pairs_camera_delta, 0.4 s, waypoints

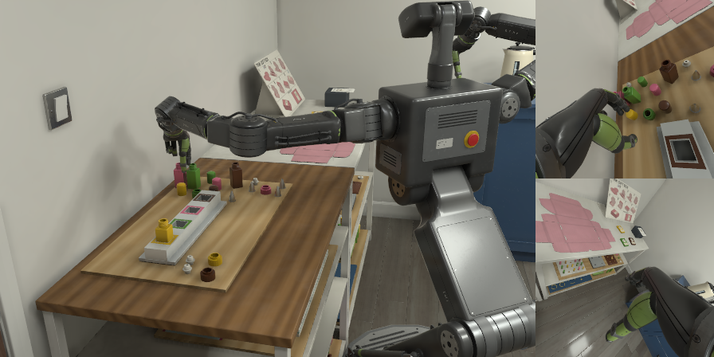R 623 -353 1930, 3 93 37, -34 -33 88, 96, tips 15 -12 123, 21 106 124, 4 106 125, -13 107 122, -28 104 102. L -253 -42 1702, 4 93 37, 6 37 -93, 46, tips 15 -16 124, 24 -77 126, 7 -77 126, -10 -40 66, -21 -39 60. Base. Camera 707, -3 -93 -36

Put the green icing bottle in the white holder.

R: position x=+0 y=+0 z=+2 rotation rx=-0.1 ry=+0.0 rz=+0.0 | L: position x=+5 y=-31 z=+105 rotation rx=+0.7 ry=+18.6 rz=+7.6 grip=+1 thumb thumb_x=+0 thumb_y=+0 thumb_z=+0 index index_x=+0 index_y=+0 index_z=+0 middle middle_x=+0 middle_y=-1 middle_z=+0 ring ring_x=+0 ring_y=+0 ring_z=-1 little little_x=+0 little_y=+0 little_z=+0 | base forward=+0 left=+0 turn_left=+0.0
